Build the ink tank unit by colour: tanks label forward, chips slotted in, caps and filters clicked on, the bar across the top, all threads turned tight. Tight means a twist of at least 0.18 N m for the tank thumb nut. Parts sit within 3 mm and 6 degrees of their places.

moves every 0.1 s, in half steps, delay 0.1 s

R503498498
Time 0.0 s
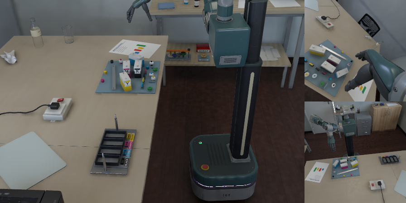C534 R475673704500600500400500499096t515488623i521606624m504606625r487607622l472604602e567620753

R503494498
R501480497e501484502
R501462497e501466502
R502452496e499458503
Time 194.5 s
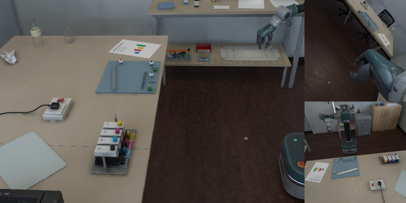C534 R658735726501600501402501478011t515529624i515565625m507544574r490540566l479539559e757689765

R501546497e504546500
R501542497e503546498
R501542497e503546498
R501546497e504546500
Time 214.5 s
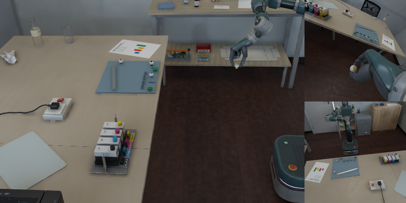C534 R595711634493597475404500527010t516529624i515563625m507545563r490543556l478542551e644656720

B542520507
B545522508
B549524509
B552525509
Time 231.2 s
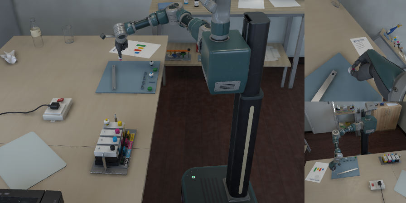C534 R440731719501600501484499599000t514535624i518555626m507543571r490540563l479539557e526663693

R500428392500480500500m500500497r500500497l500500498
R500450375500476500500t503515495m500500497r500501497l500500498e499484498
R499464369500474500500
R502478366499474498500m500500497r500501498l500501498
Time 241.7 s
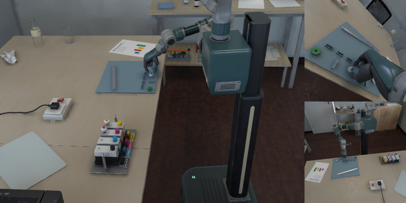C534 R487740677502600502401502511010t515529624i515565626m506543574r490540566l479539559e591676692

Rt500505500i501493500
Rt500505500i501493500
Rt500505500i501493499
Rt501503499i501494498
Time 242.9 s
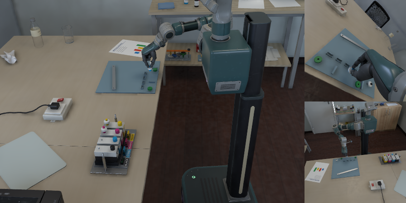C534 R484726672501600501400501509000t515536624i517555626m506544569r490540561l479540555e588676693

R440454387500488500500t502510497i501488496m500500497r500501497l500501498
R441468380499488498500t502508498i501493498m500500497
R441480377499488498500m500501498r500501499l500501499
R443486376500488500500r499502500
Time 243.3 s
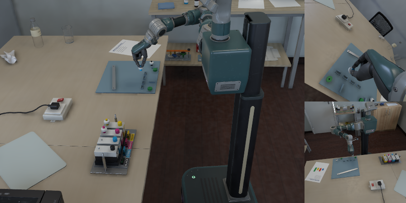C534 R470714646501600501400501500000t515535624i516555626m506544565r490541557l479541552e554665699

R446490374500488500500i501492497m500501501e354450475
R450492372500486500500e356450458
R452490371501486502500e362454443
R456490371498488501500e373460430
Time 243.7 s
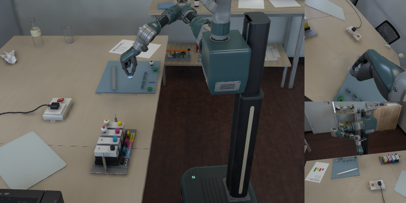C534 R459712623501600502400502492000t515535624i516555626m506545565r490542557l478541552e530657694

R460490369498488501500t501508498l500500501
R462490369500488500500
R463490367500486500500
R466490368499486503500e412482398
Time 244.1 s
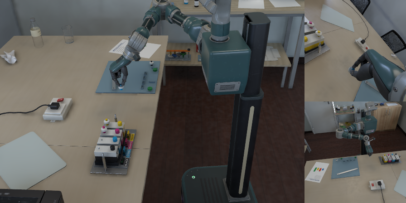C534 R450710596501600502401502483000t515535625i516555626m506545565r490542558l478541553e503649677

R469490368499488503500t501509497e422482392
R472488366499488503500t501510497i502490497m500500499l501500499e432488389
R474490365498488501500t501512496i502488496r500500499e442496386
R476490364498488501500t501513496i502487495m500500498e452500387
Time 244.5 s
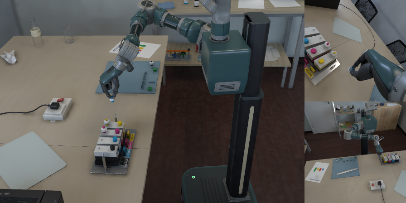C534 R442708568501600502403501474000t515535624i516555626m506545565r490542558l478541553e486646654

R478490365498488501500t501514495i502485494r500501499l500501499e461502384
R483492365498486501500t502515495i503484494r500501499e470506383
R486498370499488503500i503485494e478512381
R488508382499490503500e486518391
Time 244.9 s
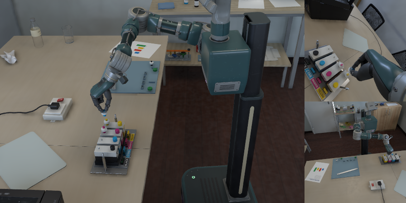C534 R437706539501600501406501465000t515535624i516554626m506545563r490543557l478542551e477646629

R495530418499492503500e491528424
R499550457e494532457
R499554487
R500544500500500500500
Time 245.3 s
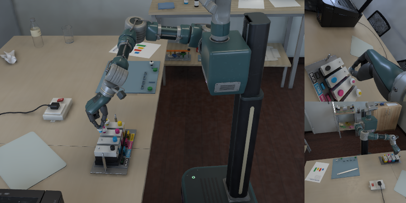C534 R436712521500600502408501460000t514535624i518554626m506545563r490543556l478542551e475650611

R501524502
hold
Rt504516495
R503500501
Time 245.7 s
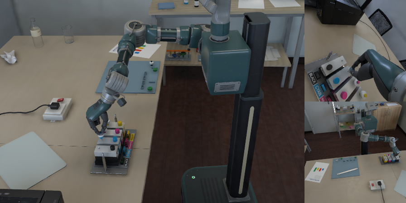C534 R435718520500600502408501460000t514535624i518554626m506545563r490543556l478542551e474654611

hold
hold
R502500499502500499500
R501502497505500497500
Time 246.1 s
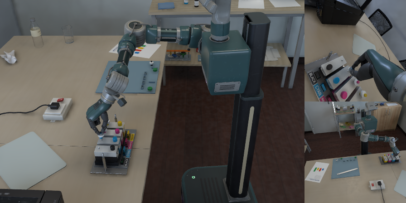C534 R435718521500600502408501460000t516536624i518554626m506545563r490543556l478542551e474654611

R501504497506500499500t500513495i501486494
R501508497t500510496
R502508499t499499501i499502501m500499511r500497510l501497508
R502506499t500501501i500501501
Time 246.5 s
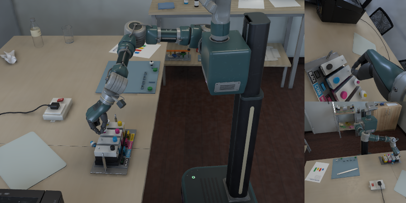C534 R435720520501600505408503460000t515540623i517550624m506545564r490543557l478542551e474654609

Rt500502501
Rt500504500l500500502
Rt501504499i501496499
R502494499t500501499i500497499
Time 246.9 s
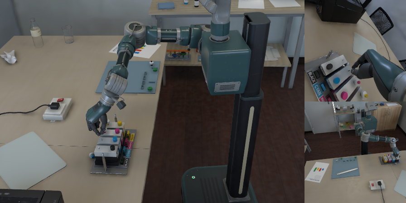C534 R435720520501600505408503460000t515540625i517552626m506544574r490540566l479539559e474654609

R502486499t500495500i499504500
R502478499t500490500i498512500
R503472501t500490500i498513500
R503468501
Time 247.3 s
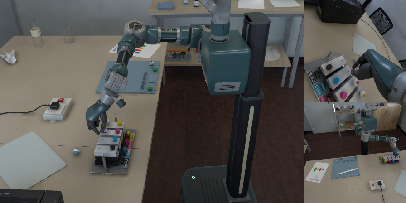C534 R435717520501600505408503460003t515534624i516559626m506544574r490540566l478539559e475653609

R502468499
R502474499i500502500
R500480500
R500488500
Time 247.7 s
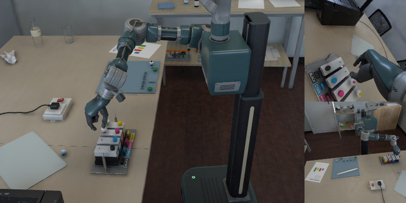C534 R435711520501600505408503460010t515529624i515565625m506544574r490540566l478539559e475650610

hold
hold
hold
hold
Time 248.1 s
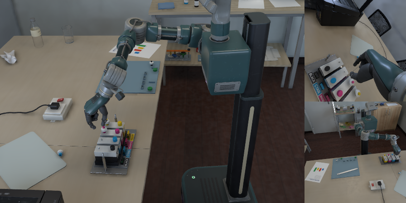C534 R435710521501600505408503460011t515529624i515565625m506544574r490540566l478539559e475650610

B500501500
B501509500
B504522499
B506538498
B508549498
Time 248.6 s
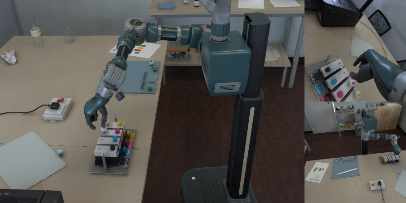C534 R435710518501600504408502460011t515529624i515565625m506544574r490540566l478539559e475650606

B508554498
B508551498
B507543498
B505529498
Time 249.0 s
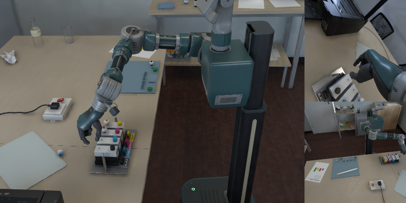C534 R431711493501600505408503461011t515529624i515565625m506544574r490540566l478539559e472650581

B502512499
hold
hold
hold
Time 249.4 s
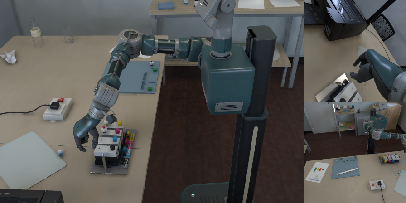C534 R430710489501600505408503461011t515529624i515565625m506544574r490540566l478539559e471650579

hold
hold
hold
hold
